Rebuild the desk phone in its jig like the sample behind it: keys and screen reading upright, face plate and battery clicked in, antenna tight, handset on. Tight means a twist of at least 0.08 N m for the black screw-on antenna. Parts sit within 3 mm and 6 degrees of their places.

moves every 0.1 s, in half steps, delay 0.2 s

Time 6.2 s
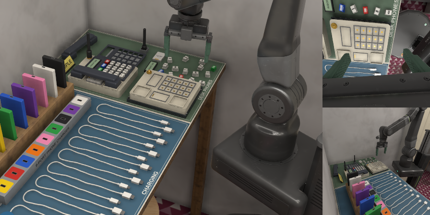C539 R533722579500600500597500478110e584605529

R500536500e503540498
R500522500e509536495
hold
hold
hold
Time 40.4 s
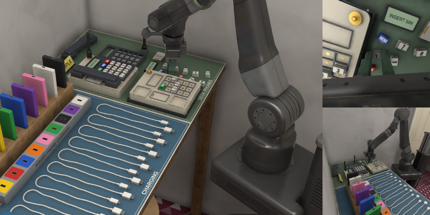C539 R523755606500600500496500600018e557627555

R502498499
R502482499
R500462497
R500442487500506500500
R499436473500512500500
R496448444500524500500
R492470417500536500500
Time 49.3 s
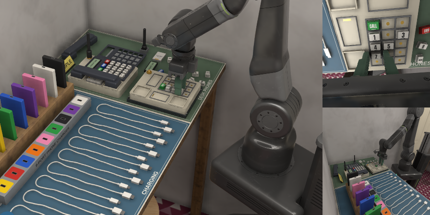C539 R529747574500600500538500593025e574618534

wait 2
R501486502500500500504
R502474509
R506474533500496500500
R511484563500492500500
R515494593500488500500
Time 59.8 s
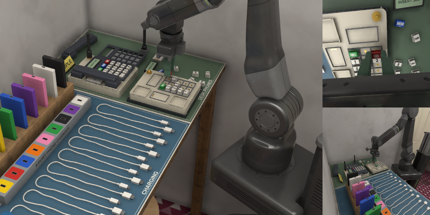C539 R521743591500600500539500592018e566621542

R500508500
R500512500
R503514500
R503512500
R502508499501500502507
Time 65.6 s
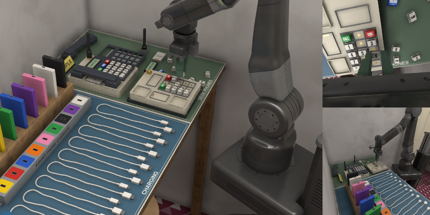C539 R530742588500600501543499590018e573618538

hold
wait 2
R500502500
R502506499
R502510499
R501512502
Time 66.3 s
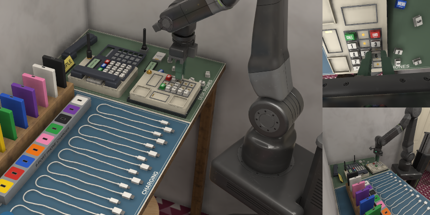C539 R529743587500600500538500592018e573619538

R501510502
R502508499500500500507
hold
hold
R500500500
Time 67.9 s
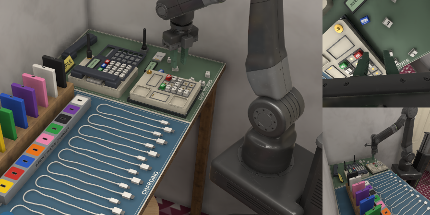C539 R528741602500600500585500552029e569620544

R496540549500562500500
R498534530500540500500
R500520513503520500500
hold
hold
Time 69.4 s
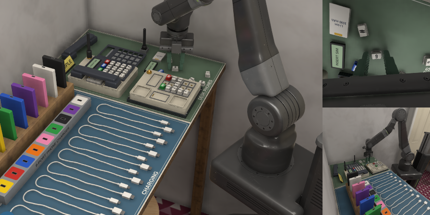C539 R527755616500600500600500495029e557629561

hold
hold
hold
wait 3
R503482488500486500500
R507462474500470500500
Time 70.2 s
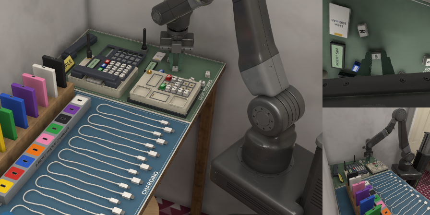C539 R527755616500600500600500495018e557629561

R513444452500448500500
R516438434500426500500
R519448421500414500500
R521466420500410500500
R520486423499410498500
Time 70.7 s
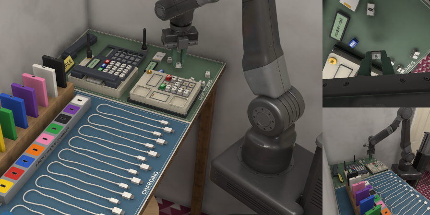C539 R529745607500600501594500533018e565622550

R517500428499416498500
R513512446499438498500
R508518465498462501500
R503514485498482501500
R502504496500494500500
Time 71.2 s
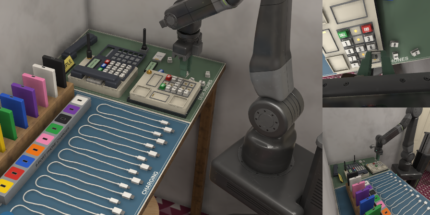C539 R534742588500600501546499589018e576618537

hold
hold
R500502500500500500500
R500508500
R502512499
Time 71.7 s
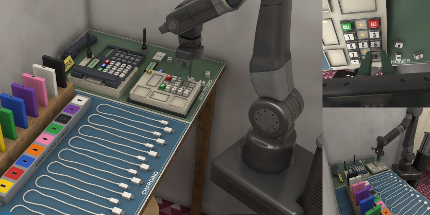C539 R534743586500600500538500592018e575618536

R502514499500498500500
R502514499
R500510500500500500510
R500504500500500500507
hold
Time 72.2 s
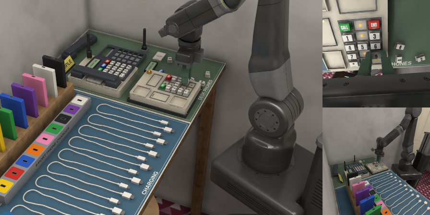C539 R534747586500600500537500593018e573619538

hold
hold
hold
hold
hold
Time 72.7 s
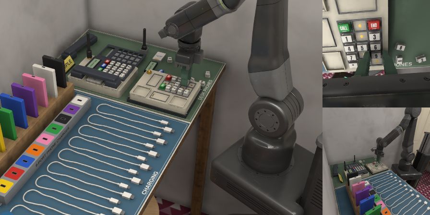C539 R534747586500600500537500593025e573619538

R500482500500500500504
R498464507500498500500
R493462533500490500500
R484472566500482500500
R473486601500472500500
R466498624500466500500
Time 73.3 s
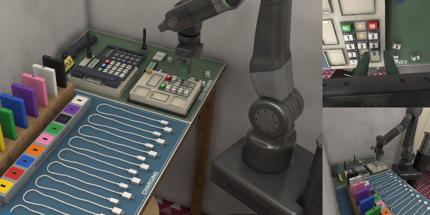C539 R534741589500600500534500594029e575618537

R463520634500464500500
R467540629500464500500
R474548600502472499500
R484544564503482500500
R492526529503490500500
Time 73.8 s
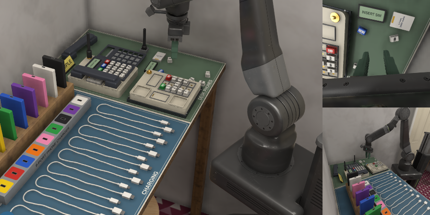C539 R525744621500600499505501600029e560627559

hold
R500500497501500502500
hold
hold
R502508499
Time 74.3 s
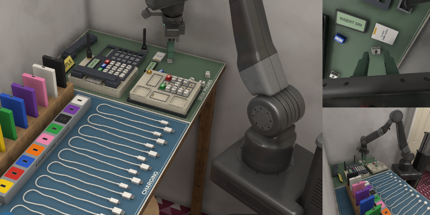C539 R522750629500600500496500600029e555632567

R502518499
R502522499
R502520499
R502512499
hold
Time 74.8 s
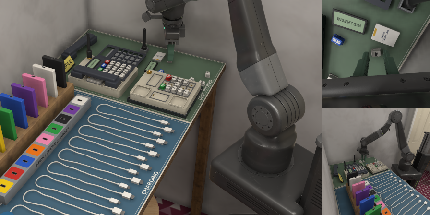C539 R522753629500600500496500600029e554633568

hold
R500498497500500500486
hold
hold
hold
hold
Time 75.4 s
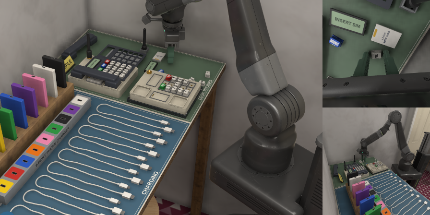C539 R522755629500600500496500600019e554634569

hold
R506480482500504500500
R514458460500510500500
R527438428500520500500
R536430400500526500500
R542440385500530500500
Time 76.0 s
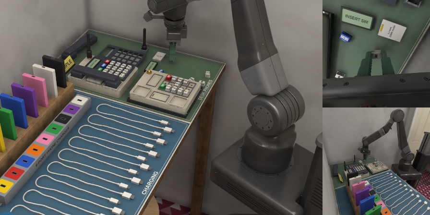C539 R525749624500600500501500600018e557630564

R543462381499532498500
R542488382497532500500
R541506391497530500500
R531520417500522500500
R519528447500514500500
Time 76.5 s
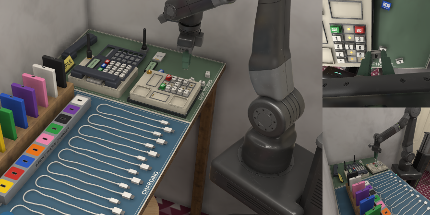C539 R536739593500600500529500596018e575619540

R509520475
hold
hold
R500500500500502500500
R500500500
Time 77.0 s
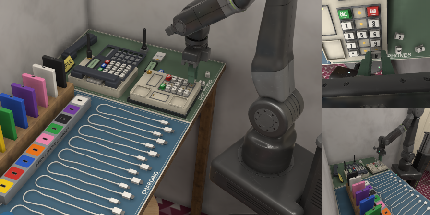C539 R539743584500600500538500593018e579617534

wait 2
R500502500
R500508500
R500512500500498500500
R500514500
R502514499
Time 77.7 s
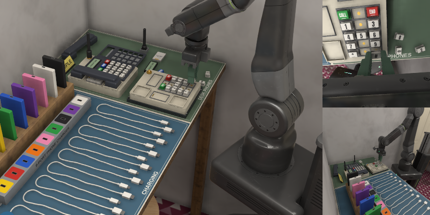C539 R539744584500600500539500592018e578617535

R502510499500500500510
R500504500500500500507
hold
hold
hold
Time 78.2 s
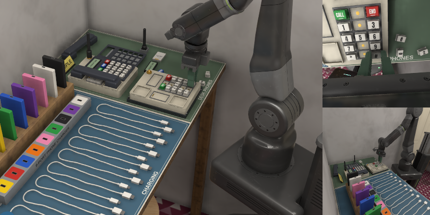C539 R539747584500600500538500593018e576618536

hold
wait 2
R500486500
R497474502500494500497
R486474514500478500500
R474482528500460500500
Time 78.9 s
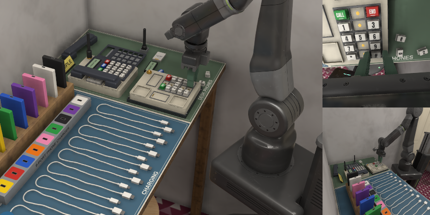C539 R539746584500600500538500593025e577618536

R459492545500436500500
R446498558500418500500
R440500563500408500500
R439502564500406500500
R442514562501410502500
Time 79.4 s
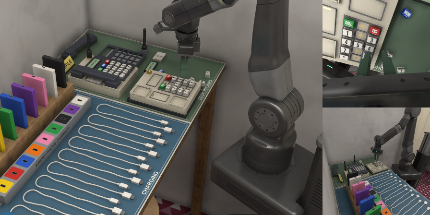C539 R530742593500600500492500600022e571619541

R448528557501416502500
R462536543501438502500
R477534526500460500500
R490520510501480502500
hold
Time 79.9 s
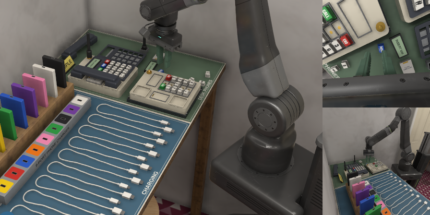C539 R516747608500600499425500566022e557626554

hold
hold
R502508499
R502518499
R502522499
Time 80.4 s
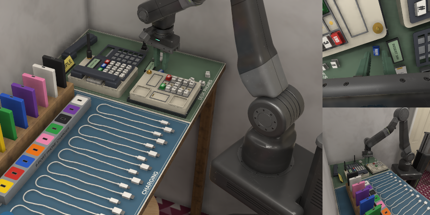C539 R514750610499600500420500559022e555628556

R500520500
R502512499
R502504499
hold
R502498499500500497487
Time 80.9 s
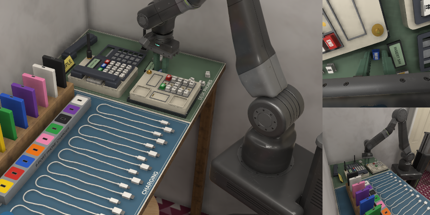C539 R514755610499600500420500559022e552630558

hold
R502498499500500500500
hold
hold
hold
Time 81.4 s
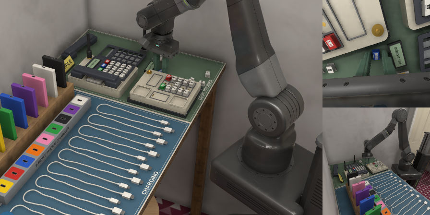C539 R514755610500600500420501559019e552630558

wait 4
R502500499
hold
hold
R502478496
R503454488500498500500
R508432458500488500500
R512426429500480500500
R515446409500474500500
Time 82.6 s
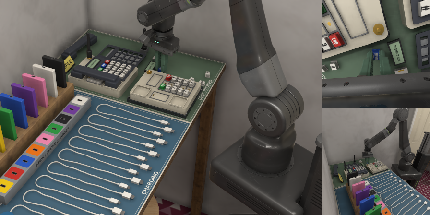C539 R515751609500600500419500559012e554628555

R515478406500474500500
R511510427500480500500
R510526454498488501500
R504520479498494501500
hold
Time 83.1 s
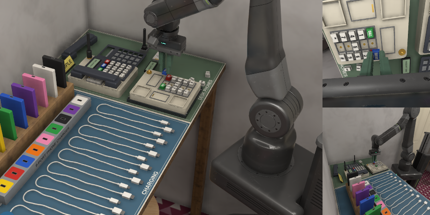C539 R518741588500600501409500541012e567620540

R502500499
hold
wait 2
R500504500
R500508500
R500512500
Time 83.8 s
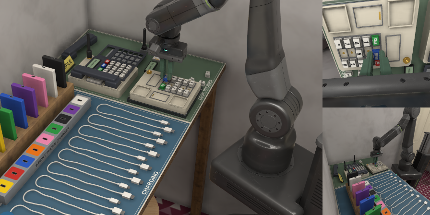C539 R518743585500600500408500539012e566620539

R500514500
R502512499499502498500
R502510499499502498507
R500506500500500500500
hold
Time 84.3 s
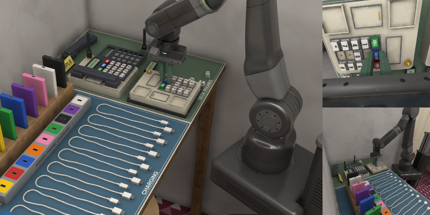C539 R518747585500600500408500539012e564621541

R502498499
hold
hold
hold
hold
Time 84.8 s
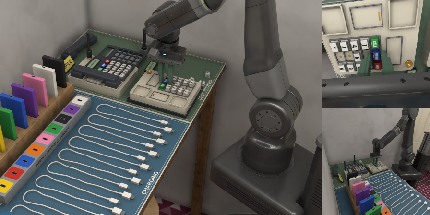C539 R518747585500600500408500539019e563621541

R502486499500500500504
R504474499500504500500
R514474504500518500500
R525482509500536500500
R540492512500558500500
R554498516500576500500
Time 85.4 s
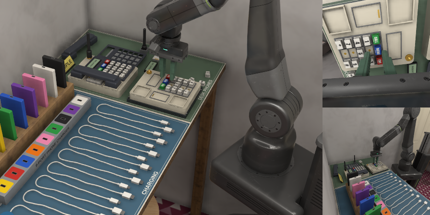C539 R520743586500600499412500548023e566620539

R560498521500586500500
R563498521502592499500
R565500520502594499500
R565502520500592500500
R559514520500586500500
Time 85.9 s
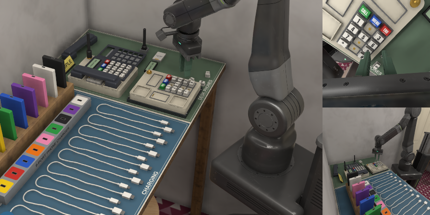C539 R535742591500600500469500595023e574619539

R549528517500576497500
R536534513500554497500
R523532507500532500500
R511520501500514500500
hold
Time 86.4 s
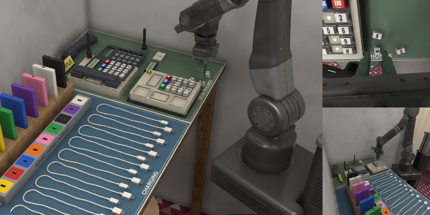C539 R548748596500600500535500594023e575619542

hold
R500498500500500500500
R500500500
R502510499
R500518497
R499522498
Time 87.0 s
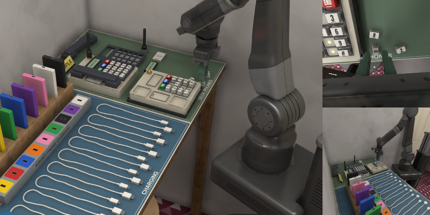C539 R549750596500600499538500592023e574619544

R499522498501500502500
R499514498
hold
hold
R502498499500500500487
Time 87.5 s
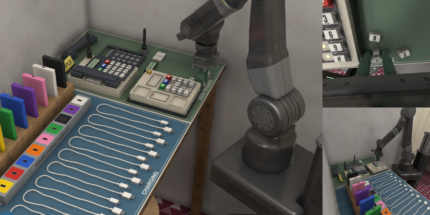C539 R548755596500600500538500592023e571621548

hold
hold
R500500500
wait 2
R498480494500512500500
R493458488500526500500
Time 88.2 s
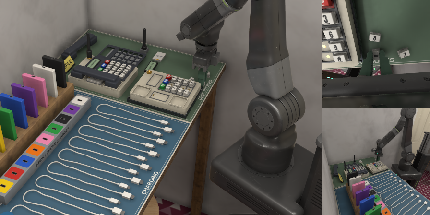C539 R548755596500600500538500592012e571621547

R488440479500550500500
R482436471500572500500
R479452463500588500500
R475474461500596500500
R473490460500598500500
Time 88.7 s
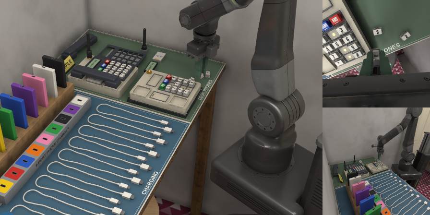C539 R545742591500600500574500567012e579618537

R473496460498598501500
R476500463498594501500
R479504468498582501500
R484512477500560500500
R490518485500538500500
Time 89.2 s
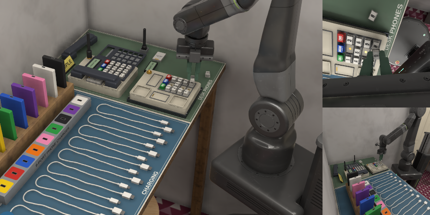C539 R538740580500600500599500485012e582617531

R495514494498518501500
hold
hold
R502500499
hold
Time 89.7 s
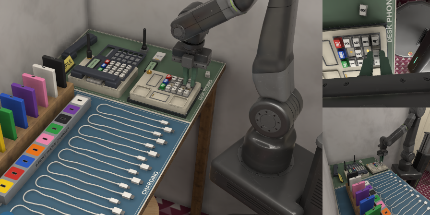C539 R536743577500600500592500462012e580617532

R500504500
R500506500
R500512500
R500514500502500499500
R500514500
R500510500500500500507
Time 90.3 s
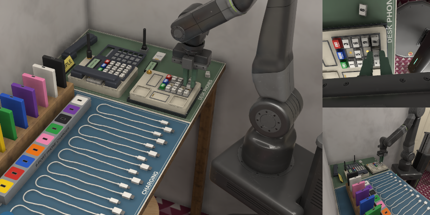C539 R536745577500600500592500462012e579617533

hold
hold
R502500499
hold
hold
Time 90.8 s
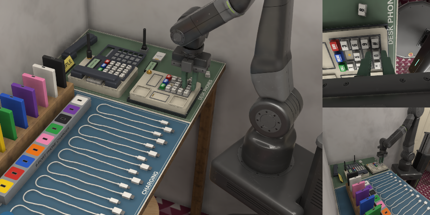C539 R536747577500600500592500462019e577618534

R504488505500498500504
R508476514500496500500
R520474535500490500500
R533480558500482500500
R545490576500476500500
R550500585500472500500
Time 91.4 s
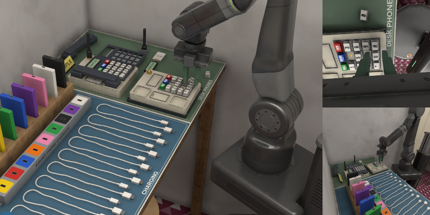C539 R539743581500600500594500465023e580617533

R550518588502470499500
R549532584502472499500
R538536564502480499500
R525532541502488499500
R511520520502492499500
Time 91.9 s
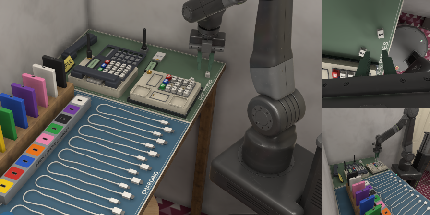C539 R551746603500600500599500490023e576619545

hold
hold
hold
hold
hold
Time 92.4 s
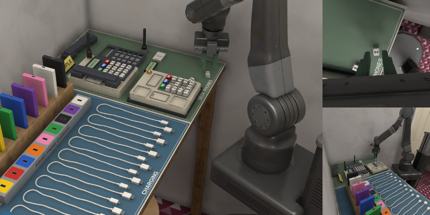C539 R554750609500600500600500496023e574621552

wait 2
R499508498
R499518498
R500520497
R502518499
hold
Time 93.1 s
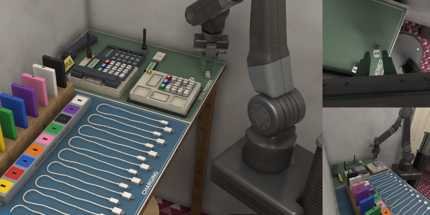C539 R554753609500600500600500496023e573622553

R500504500
hold
R500498497500500500486
R500498497
hold
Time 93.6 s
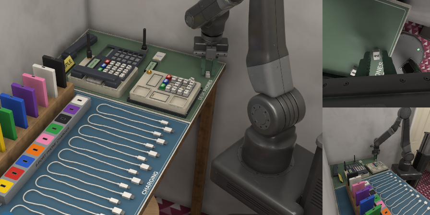C539 R554755609500600500600500496023e571623555

hold
hold
hold
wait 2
R487482490500504500500
R470464475500510500500
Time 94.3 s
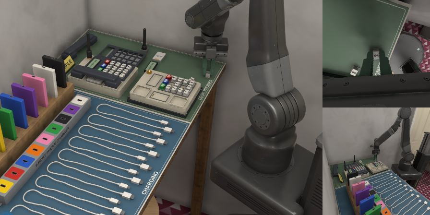C539 R554755609500600500600500496012e571623555

R445448454500518500500
R426440439500524500500
R417448431500526500500
R416466429498528501500
R417484434498526501500
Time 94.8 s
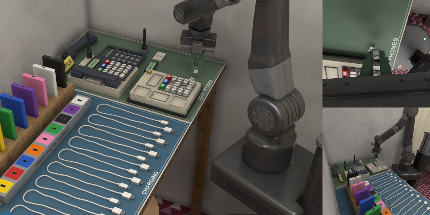C539 R541743598501600501598500481012e574619544

R426498442498524501500
R450512460498516501500
R477520480498508501500
R492516493
hold
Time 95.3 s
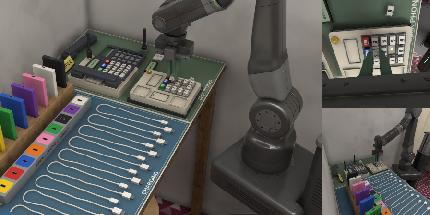C539 R523742584500600500593500462012e571619537

R502500499501500502500
hold
hold
R500502500
R500506500
